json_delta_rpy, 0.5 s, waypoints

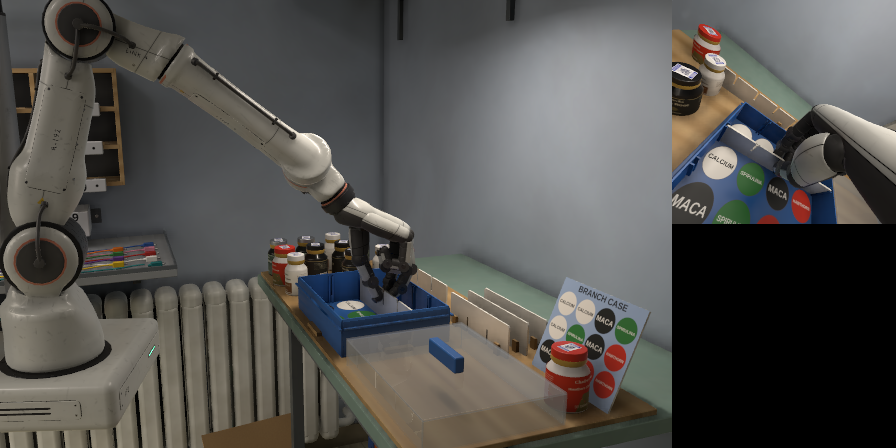R 618 153 68, 6 -4 -100, 97 24 5, 0, tips 21 55 177, 34 75 178, 9 77 178, -14 58 88, -30 57 80. Base. Camera 492 -1003 446, 3 98 -21, 100 -3 -1

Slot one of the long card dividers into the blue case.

{"arm": {"position": {"x": 0.0, "y": 0.0, "z": -2.0}, "rotation": {"roll": -0.4, "pitch": 0.0, "yaw": 0.4}, "grip": 0.03, "thumb": {"thumb_x": -0.1, "thumb_y": -1.1, "thumb_z": 0.0}, "index": {"index_x": 0.3, "index_y": 2.6, "index_z": 0.4}, "middle": {"middle_x": 0.1, "middle_y": 2.6, "middle_z": 0.0}, "ring": {"ring_x": -0.1, "ring_y": 0.2, "ring_z": -0.3}, "little": {"little_x": 0.3, "little_y": 0.0, "little_z": 0.0}}, "base": {"forward": -0.4, "left": -0.1, "turn_left": 0.0}}
